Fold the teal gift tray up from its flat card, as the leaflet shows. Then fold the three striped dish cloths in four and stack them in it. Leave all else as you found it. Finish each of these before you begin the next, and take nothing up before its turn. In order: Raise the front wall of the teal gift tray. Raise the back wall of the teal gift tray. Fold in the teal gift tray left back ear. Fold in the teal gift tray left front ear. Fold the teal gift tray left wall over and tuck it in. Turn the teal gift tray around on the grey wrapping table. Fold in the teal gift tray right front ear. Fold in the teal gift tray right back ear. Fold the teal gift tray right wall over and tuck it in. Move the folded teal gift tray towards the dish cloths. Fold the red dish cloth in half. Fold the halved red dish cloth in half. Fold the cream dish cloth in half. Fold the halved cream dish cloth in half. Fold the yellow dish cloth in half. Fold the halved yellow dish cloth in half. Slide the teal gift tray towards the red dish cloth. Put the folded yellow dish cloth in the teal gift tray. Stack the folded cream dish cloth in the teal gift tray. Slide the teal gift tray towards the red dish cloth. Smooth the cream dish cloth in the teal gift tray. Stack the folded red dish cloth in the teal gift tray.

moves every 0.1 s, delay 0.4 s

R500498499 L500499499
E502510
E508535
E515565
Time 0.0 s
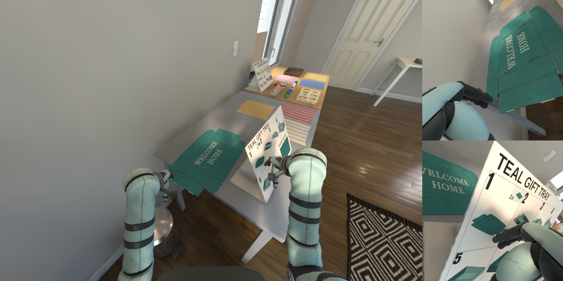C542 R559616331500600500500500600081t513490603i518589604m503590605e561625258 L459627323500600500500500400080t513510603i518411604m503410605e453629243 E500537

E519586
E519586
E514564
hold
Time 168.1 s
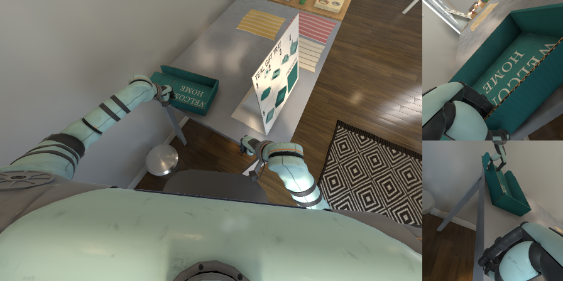C567 R531629292501600499455501589000t511539600i520540604m503541605e587618224 L450641361500600500465500406010t513474604i517451606m503452606e396593281 E506563

Rt496497500m499501500 Lt500497499i500504499m500503499
Lt501490496i499508497m501505497
Rm499501501 Lt502484493i499512495m501507496
Rm500501501 Lt502482493
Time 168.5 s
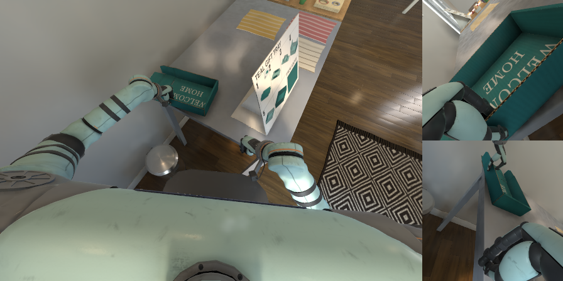C567 R531629292501600499455501589000t511539600i520540604m503541605e587618224 L450641361500600500465500406001t513470605i518457606m503457606e396593282 E506563

Lt502482493i499511495m500507497
Rt496489502i500501500m500502501
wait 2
Rt499494502i500501501 L505498494500496501500
Rt501497501 L509497489500491501500
Rt502495501i499501500m501500500 L510497487500489500500
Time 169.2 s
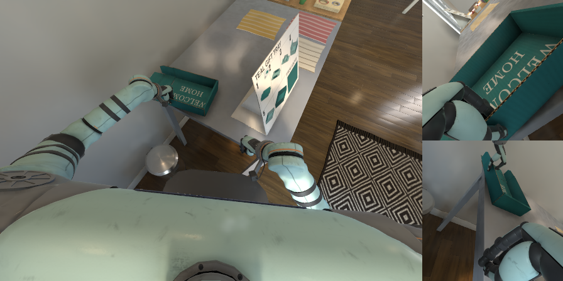C567 R531629292501600499455501589000t510536600i520540604m503541605e587618224 L450641361500600500465500406000t513469604i517459605m503458606e396593281 E506563

Rt503508497i498494497m501496498 L510498488500488500500
Rt504521492i497487493m501492496 L511498489500488500500
Rt505529487i497483490m501490494 L511499489500489500500
Rt504520491i499488493m501493496 L511499489500489500500
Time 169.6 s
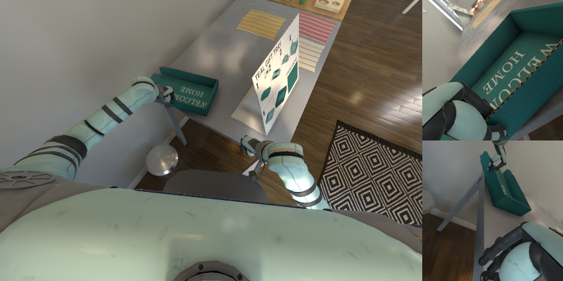C567 R532629292501600499455501589002t508527602i520542605m502542606e587618224 L452640359500600500471500404000t513469604i517459605m503458606e397595280 E506563

Rt503510496i500493497m501496498 L511498489500489500500e513510498
Rt502502499i501500500m499497498 L512498490500488500500
Rt502494502i503504502m498500500 L512499490500488500500
Rt502493502i503504502m499501500 L512499490500489501500
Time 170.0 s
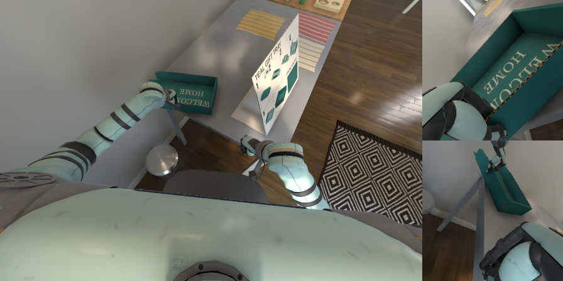C567 R531629292501600499455501589000t509535600i517536602m503539604e587618224 L456640354500600500488500401000t513469604i517459605m503458606e401600278 E506563

L513498491500489501500
L513498492500489500500
Rt501510497i499493497m500496498 L512499492500489500500
Rt503522490i498486492m501492495 L512499492500489500500
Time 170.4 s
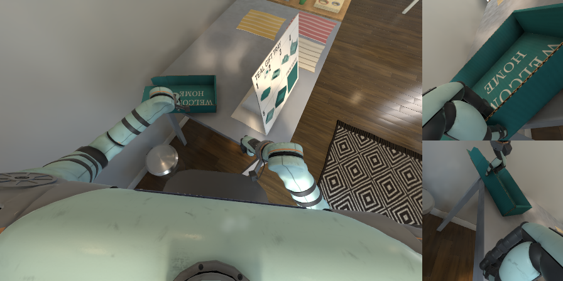C567 R531629292501600499455501589000t509534601i518538603m503540605e587618224 L461640350500600500506500400000t513469604i517459605m503458606e408606276 E506563

Rt504526487i497483490m501491494 L513499493500489500500
Rt504519491i498488493m501493496 L513499494500488500500
Rt503510496i500494497m500495498 L513499494500488500500e525507498
Rt502502499i502500500m498498499 L512499494500489501500e524505499
